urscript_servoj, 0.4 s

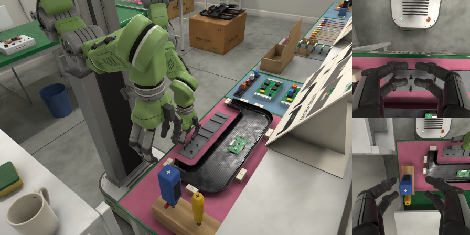R joints 12 -13 81 46 117 151 15, 497 -288 1058, 0 0 -100, -1 100 0, 60, tips 18 -38 147, 18 38 147, -18 38 147, -18 -38 147. L joints -37 -2 14 76 146 107 93, 378 -27 793, 0 0 -100, 0 100 0, 12, tips 18 14 131, 18 -14 131, -18 -14 131, -18 14 131. Torso joints 828. Base. Camera 798 -567 1477, -50 58 -64, 79 61 -7
servoj([0.2132, -0.2296, 1.4090, 0.8097, 2.0478, 2.6371, 0.2550]) # right
rq_move(134) # right
set_thumb([0.018, -0.038, 0.147]) # right
set_index([0.018, 0.038, 0.147]) # right
set_middle([-0.018, 0.038, 0.147]) # right
set_ring([-0.018, -0.038, 0.147]) # right
servoj([-0.6449, -0.0265, 0.2455, 1.3230, 2.5509, 1.8666, 1.6208]) # left
rq_move(231) # left
set_thumb([0.018, 0.014, 0.131]) # left
set_index([0.018, -0.014, 0.131]) # left
set_middle([-0.018, -0.014, 0.131]) # left
set_ring([-0.018, 0.014, 0.131]) # left
set_torso([0.828])
set_base([0.000, 0.000, 0.0000])

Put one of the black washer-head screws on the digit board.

rq_move(133) # right
rq_move(255) # left
set_thumb([0.018, 0.008, 0.131]) # left
set_index([0.018, -0.007, 0.131]) # left
set_middle([-0.018, -0.007, 0.131]) # left
set_ring([-0.018, 0.007, 0.131]) # left
set_base([0.000, 0.000, -0.0001])
